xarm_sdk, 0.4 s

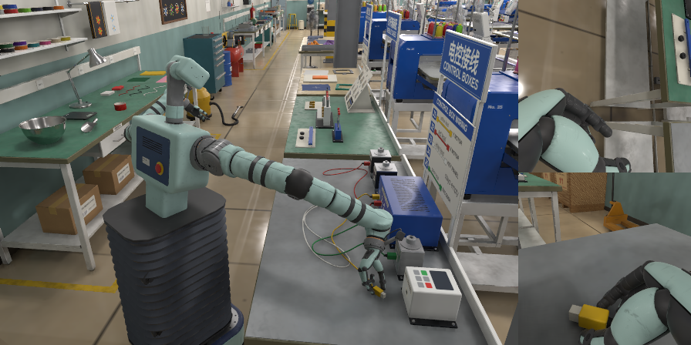R 185 -799 14, -19 -60 -78, -95 30 0, 14, tips 13 20 105, 13 58 106, 6 36 62. L 498 399 226, 27 -93 -25, -51 -36 78, 16, tips 13 -19 104, 13 -60 105, 5 -37 62. Base. Camera -672 -1218 815, 62 66 -42, 72 -70 -3
right.set_servo_cartesian([184.6, -798.9, 14.2, -179.8, -39.0, -107.8])
right.set_gripper_position(152)
right.move_thumb(12.6, 20.1, 104.9)
right.move_index(12.9, 57.9, 105.5)
right.move_middle(5.7, 36.3, 62.0)
left.set_servo_cartesian([497.9, 398.5, 225.6, 107.7, -34.9, 5.9])
left.set_gripper_position(174)
left.move_thumb(12.9, -19.1, 104.3)
left.move_index(13.1, -59.8, 105.5)
left.move_middle(5.0, -36.5, 62.1)
base.move(0.0, 0.0, 0.0)

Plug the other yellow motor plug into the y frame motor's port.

right.set_servo_cartesian([183.2, -798.6, 14.5, -179.9, -40.1, -100.6])
right.set_gripper_position(124)
right.move_thumb(12.6, 22.1, 104.9)
right.move_index(12.9, 56.9, 105.5)
right.move_middle(5.7, 36.4, 62.2)
left.set_servo_cartesian([497.7, 398.6, 225.6, 107.7, -34.8, 5.9])
left.move_thumb(13.2, -19.3, 104.7)
left.move_index(13.1, -59.6, 105.4)
left.move_middle(4.8, -37.0, 61.6)
base.move(-0.2, -0.2, 0.0)
